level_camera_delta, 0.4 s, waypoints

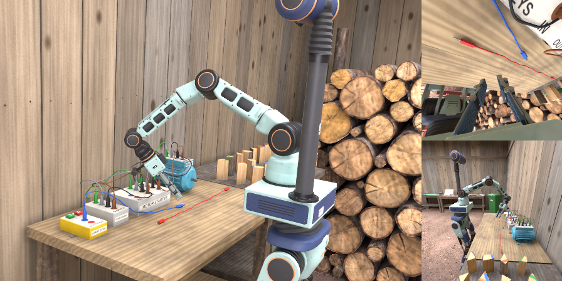R -103 536 1633, 60 78 15, -24 0 97, 31. Base. Camera 646, 1 19 98, 100 -6 0

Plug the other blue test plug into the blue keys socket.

R574517561507463484500 B500500500
